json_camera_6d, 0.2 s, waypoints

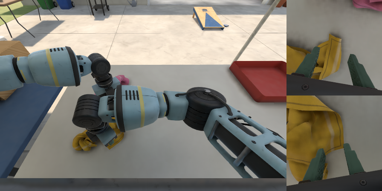R -145 175 467, 0 64 77, 71 54 -45, 36. L -151 36 567, 7 72 69, 84 -42 35, 55. Base. Head 0 50. Camera 528, 0 -64 -77
{"right": {"position": [-0.145, 0.175, 0.467], "rotation": [0.700, -0.550, 0.456, 0.714, 0.540, -0.446], "gripper": 0.036}, "left": {"position": [-0.151, 0.036, 0.567], "rotation": [-0.544, -0.550, 0.634, 0.836, -0.420, 0.352], "gripper": 0.055}, "base": [0.000, 0.000, 0.000], "head": [0.000, 0.873]}

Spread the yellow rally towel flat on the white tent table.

{"right": {"position": [-0.149, 0.181, 0.474], "rotation": [0.718, -0.535, 0.444, 0.696, 0.553, -0.459], "gripper": 0.036}, "left": {"position": [-0.151, 0.042, 0.574], "rotation": [-0.538, -0.551, 0.638, 0.839, -0.421, 0.344], "gripper": 0.055}, "base": [0.000, 0.000, 0.000], "head": [-0.007, 0.872]}
